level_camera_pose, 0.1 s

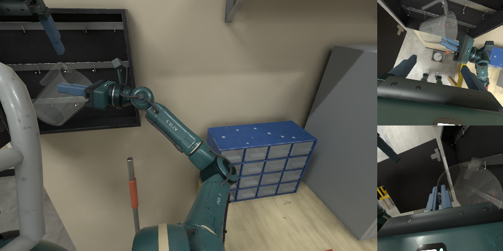R -332 175 501, -99 -16 -3, -5 8 100, 8. L -324 61 411, -7 91 42, 98 0 18, 110. Camera 418, 0 50 87, 100 -1 0
R417544375401484497495508600008 L419515353493591542598500518110

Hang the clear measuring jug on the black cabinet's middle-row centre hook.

R417545377402483496495508600000
